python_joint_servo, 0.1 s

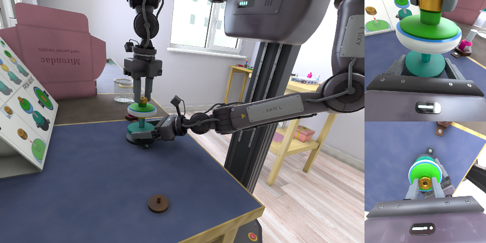R joints 85 33 -105 100 -73 -8 56, 443 -127 989, 0 -1 -100, -98 -18 0, 30. L joints 12 17 -68 76 10 3 -158, 442 -126 877, 60 -74 -31, -78 -63 0, 90. Torso joints 888. Base. Camera 720 385 1173, -61 -68 -40, -77 62 12
right.servo_j([1.481, 0.582, -1.839, 1.748, -1.276, -0.134, 0.972])
right.gripper.move(0.030)
left.servo_j([0.207, 0.304, -1.191, 1.332, 0.177, 0.049, -2.752])
left.gripper.move(0.090)
torso.move(0.888)
base.move(0.000, 0.000, 0.000)

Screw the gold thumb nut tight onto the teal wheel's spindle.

right.servo_j([1.509, 0.580, -1.856, 1.756, -1.272, -0.110, 1.428])
right.gripper.move(0.024)
left.servo_j([0.207, 0.313, -1.188, 1.358, 0.172, 0.033, -2.748])
left.gripper.move(0.084)
torso.move(0.882)
